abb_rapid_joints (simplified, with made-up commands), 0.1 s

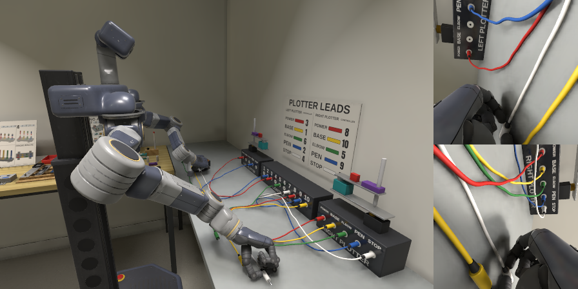R joints 87 87 -131 105 2 -52 60, 407 -518 0, 2 -66 -75, 100 -1 3, 1, tips 17 35 104, 19 59 105, 7 43 71, -10 40 63, -21 39 57. L joints 39 69 -123 114 13 -106 74, 409 239 1, 2 66 -75, -100 -1 -4, 6, tips 16 -32 106, 18 -63 108, 6 -44 74, -10 -40 66, -21 -39 59. Torso joints 526. Base. Camera 154 -912 486, 29 92 -27, 95 -30 -1
T_ROB_R: MoveAbsJ [87.1,86.8,-131.1,105.3,2.0,-51.7,59.8], v10, fine, tool0;
T_ROB_R: g_MoveTo 1.2;
T_ROB_R: Set_thumb [17.0,34.9,104.2];
T_ROB_R: Set_index [19.3,58.9,105.1];
T_ROB_R: Set_middle [6.7,43.2,70.8];
T_ROB_R: Set_ring [-9.7,40.1,63.3];
T_ROB_R: Set_little [-20.8,38.9,56.7];
T_ROB_L: MoveAbsJ [39.5,68.5,-123.0,113.6,12.5,-106.2,74.3], v10, fine, tool0;
T_ROB_L: g_MoveTo 5.7;
T_ROB_L: Set_thumb [16.3,-32.4,106.2];
T_ROB_L: Set_index [17.8,-62.5,107.7];
T_ROB_L: Set_middle [6.0,-43.6,74.2];
T_ROB_L: Set_ring [-10.0,-39.9,66.2];
T_ROB_L: Set_little [-21.1,-39.0,59.3];
Set_torso [526.5];
Set_base [0.0,0.0,0.0];

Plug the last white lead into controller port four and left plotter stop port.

T_ROB_R: MoveAbsJ [87.0,86.7,-131.1,105.2,2.0,-51.6,59.8], v20, fine, tool0;
T_ROB_R: g_MoveTo 0.0;
T_ROB_R: Set_thumb [19.8,51.3,96.2];
T_ROB_R: Set_index [21.3,43.9,97.1];
T_ROB_R: Set_middle [6.7,43.2,68.4];
T_ROB_R: Set_ring [-9.8,40.2,61.0];
T_ROB_R: Set_little [-19.9,38.9,54.7];
T_ROB_L: MoveAbsJ [39.5,68.5,-123.3,113.5,12.6,-106.0,74.3], v20, fine, tool0;
T_ROB_L: g_MoveTo 1.8;
T_ROB_L: Set_thumb [17.4,-33.5,106.7];
T_ROB_L: Set_index [17.8,-57.5,107.7];
T_ROB_L: Set_middle [5.7,-43.1,74.0];
T_ROB_L: Set_ring [-10.1,-39.8,66.1];
T_ROB_L: Set_little [-20.9,-39.0,59.4];
Set_base [0.2,0.0,0.0];
